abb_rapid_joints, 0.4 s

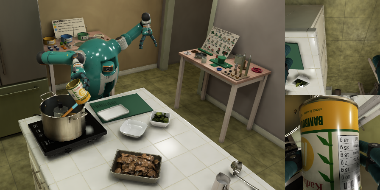R joints 112 107 -88 99 51 -65 5, 525 -630 355, 69 -61 -38, 71 53 46, 77, tips 0 -50 145, 12 44 147, -12 44 147. L joints 113 111 -55 128 -53 99 122, 278 310 306, 28 -11 -95, 35 94 0, 126, tips 0 75 145, 12 -74 146, -12 -74 146. Torso joints 479. Base. Camera 1621 -1476 1115, -53 69 -50, 77 63 6
T_ROB_R: MoveAbsJ [111.6,107.2,-87.9,98.9,50.7,-64.9,5.1], vmax, fine, tool0;
T_ROB_R: g_MoveTo 76.9;
T_ROB_R: Set_thumb [0.0,-49.9,145.3];
T_ROB_R: Set_index [11.5,44.1,146.6];
T_ROB_R: Set_middle [-11.5,44.0,146.6];
T_ROB_L: MoveAbsJ [112.7,111.2,-54.8,128.3,-52.9,99.0,121.9], vmax, fine, tool0;
T_ROB_L: g_MoveTo 126.1;
T_ROB_L: Set_thumb [0.0,74.9,145.2];
T_ROB_L: Set_index [11.5,-73.9,146.3];
T_ROB_L: Set_middle [-11.5,-73.9,146.4];
Set_torso [479.4];
Set_base [0.0,0.0,0.0];

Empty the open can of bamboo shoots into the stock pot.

T_ROB_R: MoveAbsJ [119.7,99.5,-96.2,92.1,46.7,-76.4,-5.4], vmax, fine, tool0;
T_ROB_R: g_MoveTo 62.2;
T_ROB_R: Set_thumb [0.0,-24.6,142.9];
T_ROB_R: Set_index [11.5,24.6,144.6];
T_ROB_R: Set_middle [-11.5,24.5,144.3];
T_ROB_L: Set_thumb [0.0,74.4,145.1];
T_ROB_L: Set_index [11.5,-73.8,146.4];
T_ROB_L: Set_middle [-11.5,-74.5,146.4];
Set_base [0.2,0.2,0.0];
